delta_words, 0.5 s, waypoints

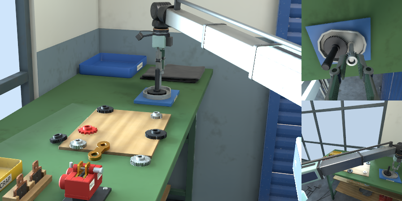R 48 405 1800, 0 100 0, 31 0 95, 23. Base. Camera 1350, 1 29 96, 100 -2 0

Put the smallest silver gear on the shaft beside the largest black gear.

R right 1 down 68 away 1 tipaway 0 close 9 B500500500
